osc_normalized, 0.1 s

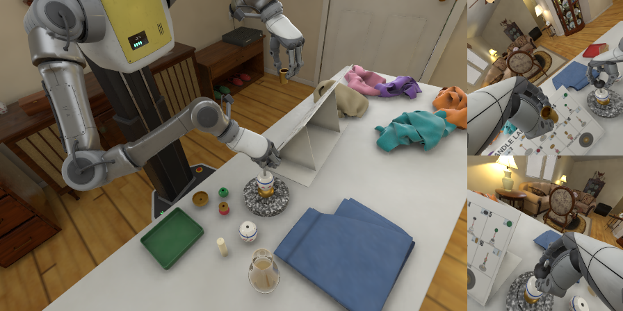R 614 -128 976, 1 32 -95, 100 0 1, 33, tips 14 26 134, 26 74 136, 7 75 136, -11 47 60. L 586 84 1145, 0 0 -100, -96 30 0, 20, tips 16 -33 134, 26 -71 135, 8 -68 135, -11 -47 60. Camera 848 -564 1492, -44 56 -70, 85 51 -12

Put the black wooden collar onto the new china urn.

[0.000, 0.000, -0.086, 0.000, 0.000, 0.000, 0.66, 0.000, 0.000, 0.000, 0.000, 0.000, 0.000, 0.000, 0.000, 0.000, 0.000, 0.000, 0.000, 0.000, 0.000, 0.000, 0.000, 0.000, 0.000, 0.89, 0.000, 0.000, 0.000, 0.000, 0.000, 0.000, 0.000, 0.000, 0.000, 0.000, 0.000, 0.000]
